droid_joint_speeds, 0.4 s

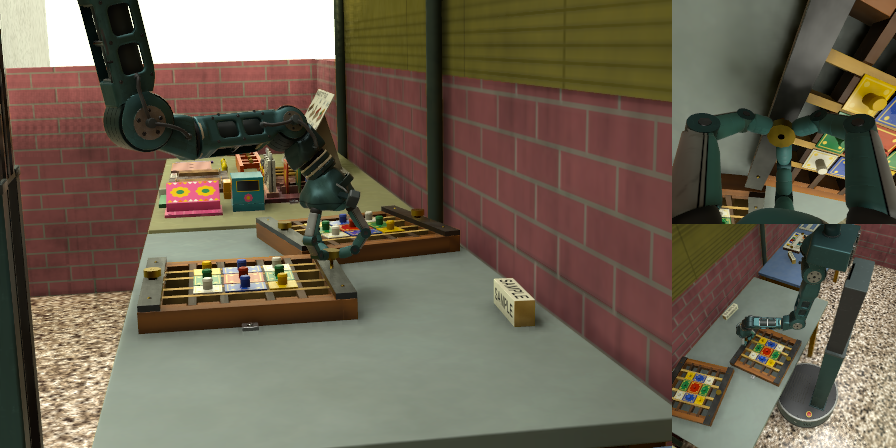R joints -21 3 88 -25 -59 -138, 443 99 62, 0 1 -100, -97 24 0, 24, tips 0 -23 136, 16 9 135, -16 9 135. Torso joints 828. Base. Camera 117 -1516 438, 20 96 -19, 98 -21 -3

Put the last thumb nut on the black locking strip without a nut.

[0.00, 0.01, -0.09, -0.02, 0.08, 0.04, 0.94, 0.000, 0.000, 0.000, 0.000, 0.000, 0.000, 0.000, 0.000, 0.000, 0.000, 0.000, 0.000, 0.000]
